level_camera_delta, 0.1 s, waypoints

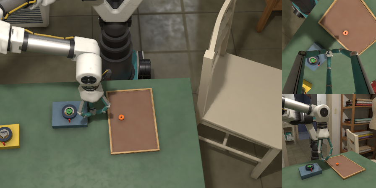R -97 1467 690, 0 100 0, 30 0 -95, 20, tips 0 -17 199, 14 8 199, -14 8 199. Camera 1550, 5 89 46, 100 -5 0

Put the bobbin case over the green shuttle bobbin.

R414513514501526501485t500505499i494495498m507496497
